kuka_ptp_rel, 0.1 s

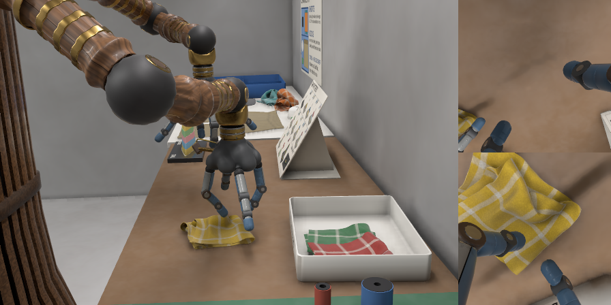R joints 34 56 -108 104 53 -84 64, 531 -22 60, 0 0 -100, 97 24 0, 34, tips 0 -29 177, 143 0 160, 0 25 176, -143 0 160. L joints 73 72 -116 134 59 -85 -3, 440 277 174, 0 1 -100, -35 94 1, 99, tips 0 59 179, 143 0 161, 0 -60 179, -146 0 158. Torso joints 495. Base. Camera 589 -1220 522, -6 97 -26, 100 5 -4

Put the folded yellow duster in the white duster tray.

R: PTP_REL {A1 -0.45, A2 -0.18, A3 -0.21, A4 -0.70, A5 -0.14, A6 0.39, A7 -0.81}
R: GRIP(36.8)
R: SET_thumb({thumb_x 0.0, thumb_y 1.6, thumb_z -0.9})
R: SET_index({index_x -2.0, index_y 0.0, index_z 1.6})
R: SET_middle({middle_x 0.0, middle_y -6.2, middle_z -1.7})
R: SET_ring({ring_x 1.9, ring_y 0.0, ring_z 1.7})
L: GRIP(99.8)
